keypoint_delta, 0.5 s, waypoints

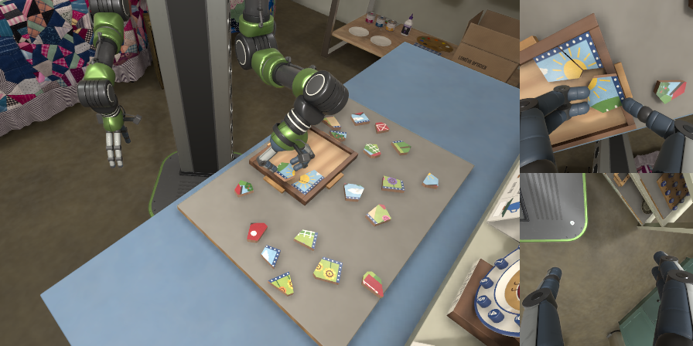R -413 781 749, 3 97 -24, 8 -24 -97, 126, tips 0 -75 146, 12 74 147, -12 74 147. L 92 636 561, 0 100 0, -95 -1 -32, 41, tips 0 29 129, 12 -29 130, -12 -29 130. Base. Camera 1496, 4 76 65, 100 -5 0

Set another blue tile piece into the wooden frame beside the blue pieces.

R500500500i500500500m500500500 L514504509517501507488500497t500489495i500508497m500508497 B500500500
